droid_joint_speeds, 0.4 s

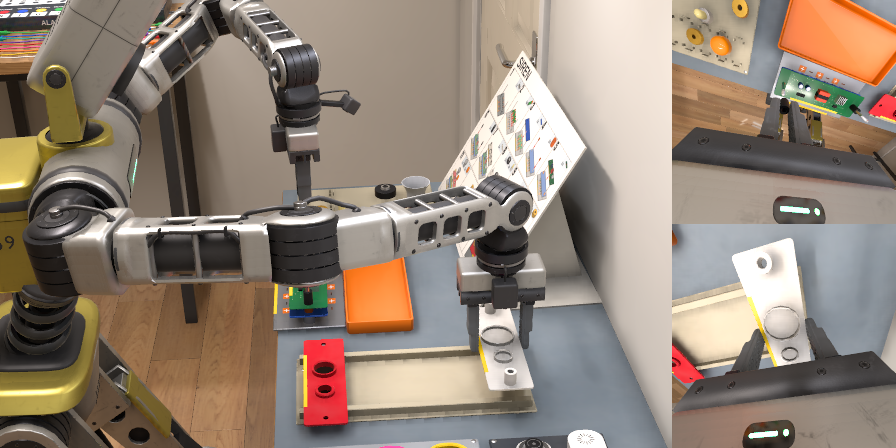R joints 97 20 -106 51 -76 83 -57, 594 -184 59, 0 0 -100, 100 -6 0, 57. L joints 120 47 -107 122 -70 83 -106, 353 158 140, 0 -1 -100, 5 -100 1, 13. Torso joints 371. Base. Camera 306 -1413 912, 5 88 -47, 100 -8 -5

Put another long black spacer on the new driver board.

[0.00, 0.00, 0.00, 0.00, 0.00, 0.00, 0.00, 0.55, -0.02, 0.00, -0.01, 0.01, -0.03, -0.02, 0.01, 0.93, 0.000, 0.000, 0.000, 0.000]
